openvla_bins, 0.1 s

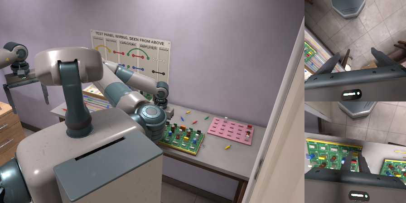R 39 168 1253, -2 86 52, -90 -24 36, 23. L -558 20 1083, -2 86 51, -80 30 -53, 128. Base. Camera 837, 2 -86 -51

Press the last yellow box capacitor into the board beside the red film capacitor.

127 131 130 128 128 128 1 128 128 128 128 128 128 255 128 128 128
